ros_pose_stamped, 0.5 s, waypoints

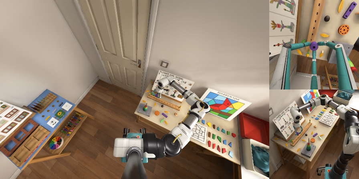R 542 -268 146, 1 0 -100, -75 66 -1, 28, tips 0 -21 199, 18 10 199, -17 10 199. Base. Camera 52 -9 1155, 49 1 -87, 2 -100 -1
pose: {position: {x: 0.5425, y: -0.2680, z: 0.1455}, orientation: {x: -0.411, y: 0.912, z: -0.003, w: 0.007}}
gripper: {position: 0.0277}
thumb: {thumb_x: 0.0000, thumb_y: -0.0209, thumb_z: 0.1989}
index: {index_x: 0.0176, index_y: 0.0104, index_z: 0.1991}
middle: {middle_x: -0.0167, middle_y: 0.0100, middle_z: 0.1992}
base: {forward: 0.0000, left: 0.0000, turn_left: 0.000}

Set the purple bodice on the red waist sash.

pose: {position: {x: 0.4582, y: -0.1893, z: 0.2655}, orientation: {x: -0.693, y: 0.721, z: 0.000, w: 0.001}}
gripper: {position: 0.0128}
thumb: {thumb_x: 0.0000, thumb_y: -0.0110, thumb_z: 0.1965}
index: {index_x: 0.0045, index_y: 0.0028, index_z: 0.1947}
middle: {middle_x: -0.0037, middle_y: 0.0024, middle_z: 0.1949}
base: {forward: -0.0002, left: 0.0001, turn_left: -0.001}
